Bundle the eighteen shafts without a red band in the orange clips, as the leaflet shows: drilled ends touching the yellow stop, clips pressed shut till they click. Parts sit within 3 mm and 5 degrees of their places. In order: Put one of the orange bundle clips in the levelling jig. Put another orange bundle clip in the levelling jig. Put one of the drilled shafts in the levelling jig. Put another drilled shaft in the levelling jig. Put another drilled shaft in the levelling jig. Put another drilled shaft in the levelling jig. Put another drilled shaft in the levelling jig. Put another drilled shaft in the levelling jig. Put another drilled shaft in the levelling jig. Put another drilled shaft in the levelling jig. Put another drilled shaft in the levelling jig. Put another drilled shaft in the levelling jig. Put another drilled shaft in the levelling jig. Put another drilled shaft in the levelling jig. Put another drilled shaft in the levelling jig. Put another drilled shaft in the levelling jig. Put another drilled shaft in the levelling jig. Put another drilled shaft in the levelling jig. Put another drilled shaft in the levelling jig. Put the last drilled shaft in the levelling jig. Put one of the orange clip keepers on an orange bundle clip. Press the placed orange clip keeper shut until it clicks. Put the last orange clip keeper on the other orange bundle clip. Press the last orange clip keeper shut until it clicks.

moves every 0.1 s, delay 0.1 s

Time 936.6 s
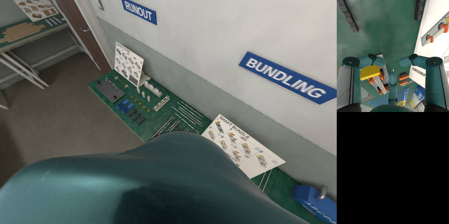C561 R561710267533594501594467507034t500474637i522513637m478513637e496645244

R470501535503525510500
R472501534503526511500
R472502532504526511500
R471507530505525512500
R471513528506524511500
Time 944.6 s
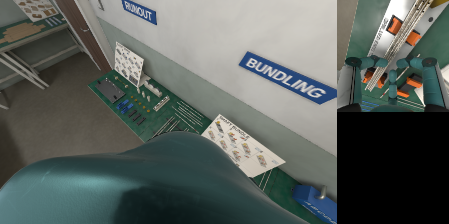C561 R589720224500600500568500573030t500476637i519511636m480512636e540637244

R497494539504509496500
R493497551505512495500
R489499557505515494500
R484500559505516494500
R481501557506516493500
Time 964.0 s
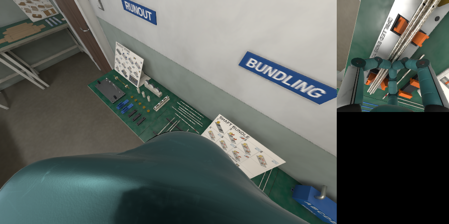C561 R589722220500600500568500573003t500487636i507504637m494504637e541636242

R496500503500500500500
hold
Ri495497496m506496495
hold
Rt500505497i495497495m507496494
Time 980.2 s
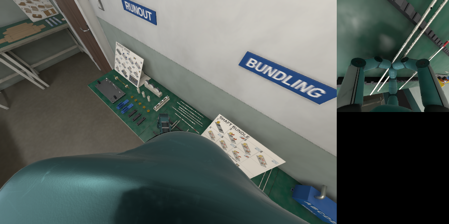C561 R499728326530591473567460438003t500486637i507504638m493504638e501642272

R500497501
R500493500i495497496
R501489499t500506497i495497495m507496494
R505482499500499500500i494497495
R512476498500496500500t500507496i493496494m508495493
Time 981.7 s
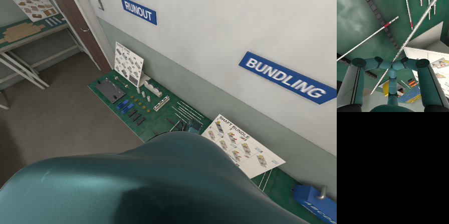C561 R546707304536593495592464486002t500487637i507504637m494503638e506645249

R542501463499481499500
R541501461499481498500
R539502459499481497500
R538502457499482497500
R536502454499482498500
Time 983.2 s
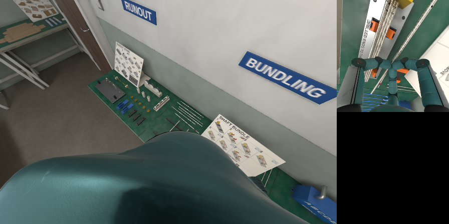C561 R591711226505600506570493571002t500487637i507504637m494503638e537638243

R501515482494496504500
R500513492496498502500
R500509497
R500505500
hold
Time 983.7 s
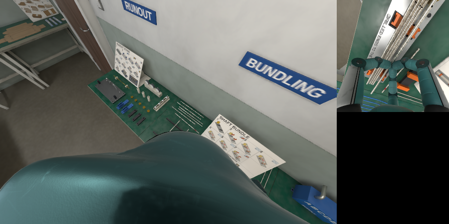C561 R592717221500600500567500574002t500487636i507504637m494503638e542636242

hold
hold
R500502500
R500505500
R499507500
R498507501
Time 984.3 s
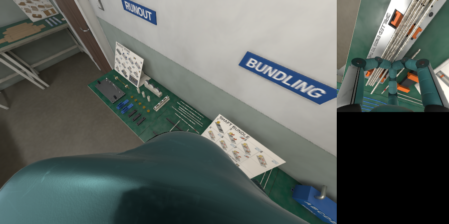C561 R592719221500600500567500574002t500487637i507504637m494503638e543636242

R498506502
R498505502
R498503502
R498502502
R497501503
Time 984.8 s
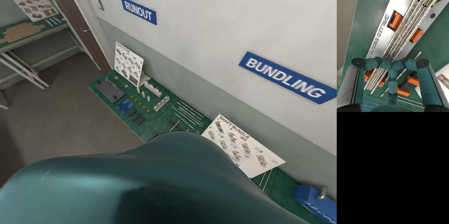C561 R591721222500600500567500574002t500487637i507504637m494503638e543636243

R497500503
R497500502
hold
hold
R498500502
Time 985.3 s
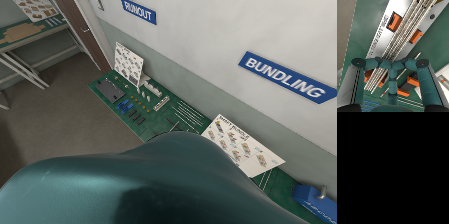C561 R590721222501600500567500574002t500487636i507504637m494503638e542636243

R498498501t500506496i495497494m506496493
R498495501t500500498i502501497m498501496
R498491501t500496500i507504500m492505499
R499484504500498501500i508505501m491505500
R501477507500494501500t500496501i507504501m492505500
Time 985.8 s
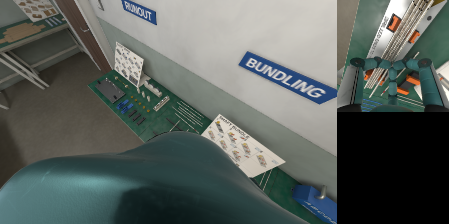C561 R590717223500600500566500575012t500484636i512507636m488507636e540637243

R502470514499487500500i503502500m496502500
R502466521499480501500
R502463529498473501500t500501500
R503460535497468501500t500501500
R503459539496467501500
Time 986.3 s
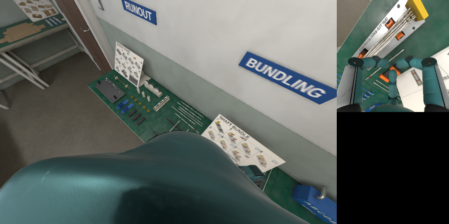C561 R591698235500600497532503595018t500483636i515509636m485509636e531641250

R503459542496467501500
R502460544497468501500
R502462546497470501500
R501466549497472500500
R500470552498473499500
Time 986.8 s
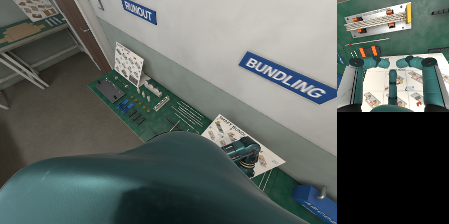C561 R593677259503599490475511596018t500483636i515509636m485509636e528641258

R496476554499475500500
R493482556500476500500
R490489559502478501500
R487494562502479501500
R483497564502480502500
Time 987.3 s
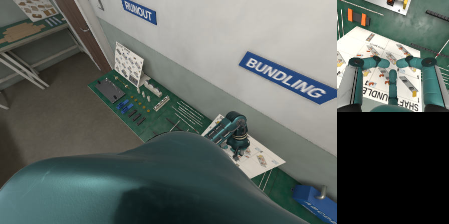C561 R589669290507599491437511577018t500483636i515509636m485509636e528639269

R479499566503482502500
R475499567503483502500
R471499567503484502500
R467499566502485503500
R463499564502485503500
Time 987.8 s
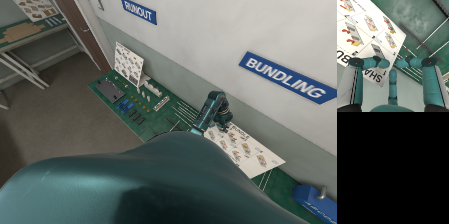C561 R574668327505600496415506553018t500483636i515509636m485509636e526634284

R458499562502486502500
R454499560502487502500
R450499557502487502500
R449499552502488502500
R453499542501490502500
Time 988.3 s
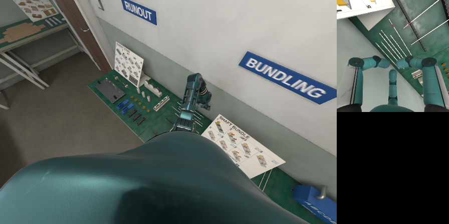C561 R549668358502600499405502530018t500483636i515509636m485509636e517625301

R461499532501492502500
R474499520501495502500
R487499510
R496500503501499501500
hold
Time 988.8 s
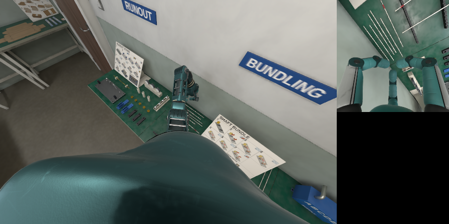C561 R537667368500600500402500522018t500483636i515509636m485509636e512620308

hold
hold
hold
R500503500
R500508500e500508500
R500514500e500515500
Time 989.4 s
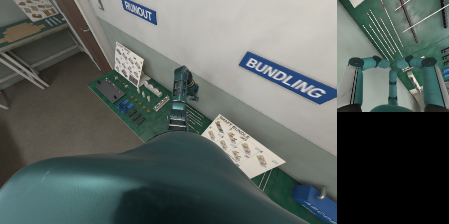C561 R537668368499600500402499522018t500483636i515509636m485509636e512621307

R500518500e500520500
R500522501e500521500
R500526500e500522500
R500524500e500521500
R500521500e500521500
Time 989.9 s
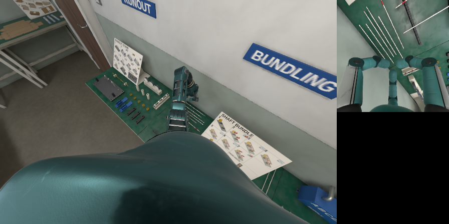C561 R537669368499600500402499522018t500483636i515509636m485509636e512621307

R500521500e500521500
R500520500e500521500
R500520500e500521500
R500521500e500521500
R500522500e500521500
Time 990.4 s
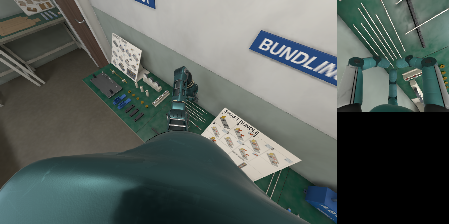C561 R537669368499600500402499522018t500483636i515509636m485509636e512621307

R500521500e500521500
R500520500e500521500
R500520500e500521500
R500520500e500521500
R500520500e500521500
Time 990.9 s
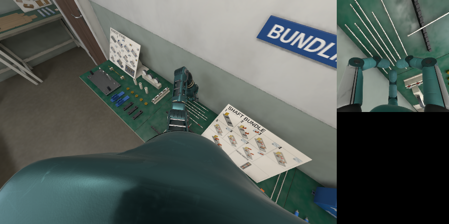C561 R537669368499600500402499522018t500483636i515509636m485509636e512621307

R500521500e500521500
R500521500e500521500
R500518500e500521500
R500513500e500519501
R500507500e500512501
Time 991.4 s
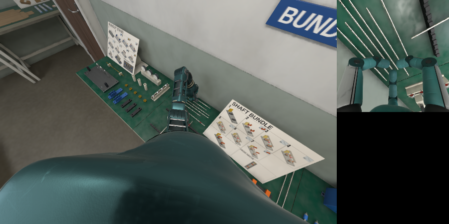C561 R537668368499600500402499522018t500483636i515509636m485509636e512621307

hold
hold
hold
hold
R500506500
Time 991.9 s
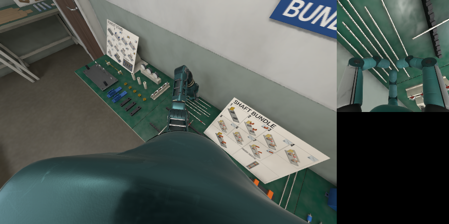C561 R537667368499600500402499522018t500483636i515509636m485509636e512620308

R500511500
R500516499
R501519499500500499500
R501522499
R500522500
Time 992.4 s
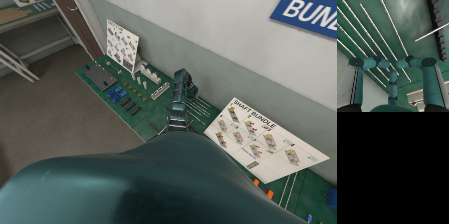C561 R537675368500600500402500522018t500483636i515509636m485509636e512621307

R500518500
R500512500
R500506499
hold
R500500500
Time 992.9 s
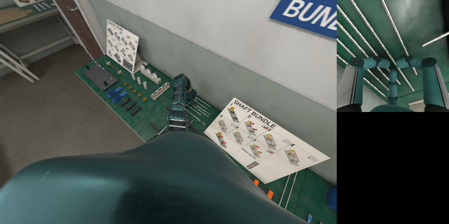C561 R537682368500600500402500522018t500483636i515509636m485509636e512621306

hold
hold
R500504501
R501507501
R501507501
R500506500
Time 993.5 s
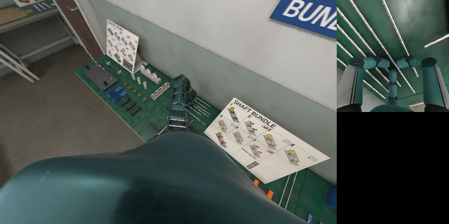C561 R537684368500600500402500522018t500483636i515509636m485509636e512620307

R500504500
R500503500
hold
hold
Rm501500501
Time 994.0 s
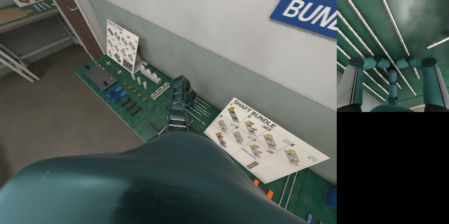C561 R537685369500600500402500522018t500483636i515509636m485509636e512620307

Rt500502500i498499500m502499500
Rt500505500i496498500m504498500
Rm504498500
Rt500504500i496498500m504498500
Rt500504500i496498500m504498500
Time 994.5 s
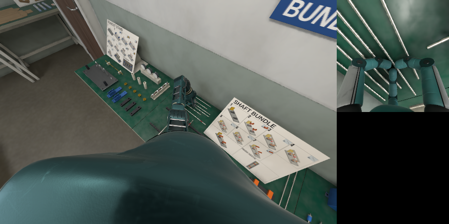C561 R537685369500600500402500522009t500488636i511507636m488507636e512620307

Rt500504500i496498500m504498500
Rt500505500i501500500m504498500
Rt500506500m505497500
Rt500506499m505497499
Rt500501499i498499500m501499499
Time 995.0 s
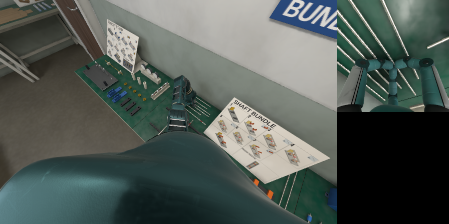C561 R537685369500600500402500522003t500493638i512507637m493504638e512620307

Rt500503496i494497496m504498495
hold
hold
R500499500t500504497i494496496m505497496
R500496500i493496496m506497496
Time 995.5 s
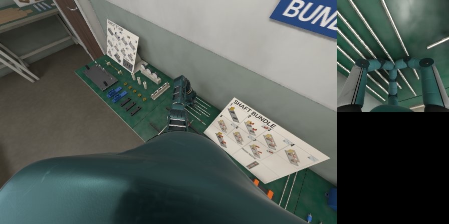C561 R537685368500600500402500522004t500493637i512507636m492504636e512620307

R500492500t500505496i492496495m506496495
R499489500500500500500i492495495m507496495
R496485499498503502500
R492483498496509504500
R484487496493520509500
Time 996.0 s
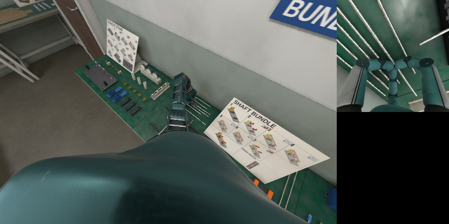C561 R535678368497600497404498528003t500493637i512507636m493504636e512619309

R476495494490531514500
R471501496491541518500t500506496i491495495m507496494
R470504499493547520500t500507495i490494494m508495493
R473504506496550520500t500507494i489494493m509495492
R477503514499552517500i489493492m510494492
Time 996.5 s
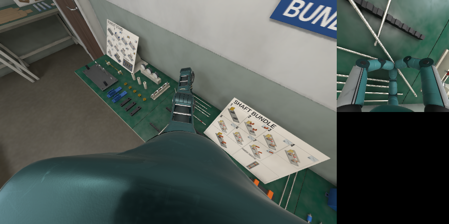C561 R520679368463593501452481586003t500493637i512507636m493504636e520600321

R482502521501552511500t500507494
R487503525502551506500
R493500524501549502500
R498497519499548500500
R505494509497547499500
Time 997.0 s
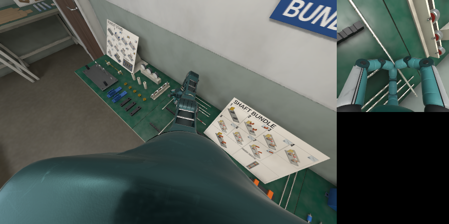C561 R514679381473590535542478588003t500493637i512507636m493504636e521613312

R510493498495547498500
R517492483493547499500
R521492468492546500500
R524493453492545501500
R525495441492543502500
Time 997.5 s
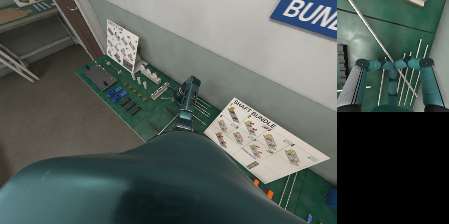C561 R524675368506595532595484528003t500493637i512507636m493504636e518630293

R524497432493540503500
R523498428494538503500
R520498424494537504500
R517499422495536504500
R514500423496535504500
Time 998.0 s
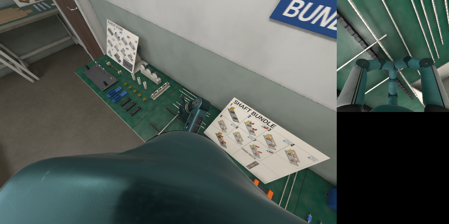C561 R535673329515598513591491461002t500493637i512507636m493504636e513643263

R511499424496535505500
R511498427497537505500
R512497431498538504500
R515495438498538503500
R520493444498539503500
